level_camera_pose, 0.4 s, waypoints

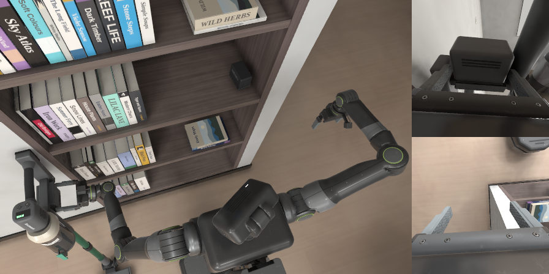R 611 1220 645, 0 100 0, -95 0 -30, 110. L -582 1353 321, -93 -29 -23, 29 -18 -94, 110. Camera 2300, 4 91 42, 100 -5 0
R653805411500600500405500470110 L355838330407471477529482406110

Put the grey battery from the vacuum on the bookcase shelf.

L355839330407471477529482406092
